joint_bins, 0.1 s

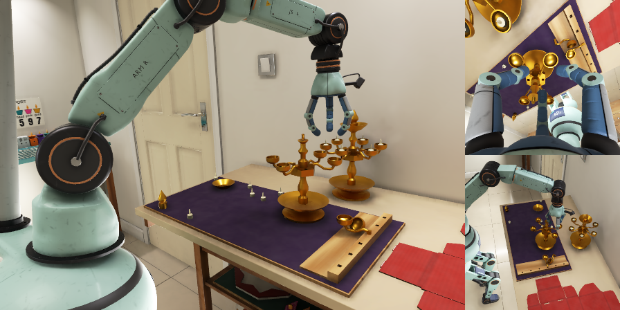R joints 27 30 66 3 74 134, 519 -265 258, 1 -3 -100, -95 -31 0, 50, tips 0 -33 146, 29 17 146, -28 16 146. Torso joints 245. Base. Camera -299 -571 418, 76 60 -25, 60 -79 -6

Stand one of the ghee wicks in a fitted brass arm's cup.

121 127 130 127 127 135 89 128 128 128 128 128 128 128 128 128 128 128 128 128
